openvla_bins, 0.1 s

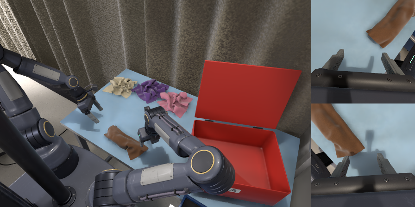R -29 177 920, -14 57 81, 91 -24 32, 66. L -302 59 1044, 45 70 55, 2 61 -79, 90. Base. Camera 868, 0 -70 -72

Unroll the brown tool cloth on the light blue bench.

129 126 129 125 136 137 136 132 128 128 127 115 124 204 128 128 128
